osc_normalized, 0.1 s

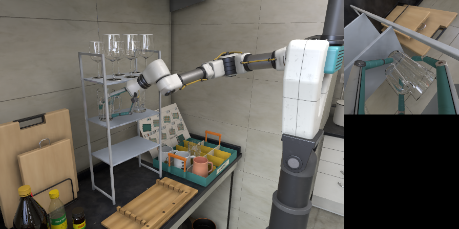R 747 175 428, 73 31 -60, 56 23 80, 66, tips 0 -34 197, 36 20 199, -37 20 199. Base. Camera -143 823 746, 60 -74 -31, -77 -63 1

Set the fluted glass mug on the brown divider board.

[-0.048, -0.008, 0.014, 0.000, 0.000, 0.000, 0.46, 0.000, 0.000, 0.000, 0.000, 0.000, 0.000, 0.000, 0.000, 0.000, 0.000, 0.000, 0.000]
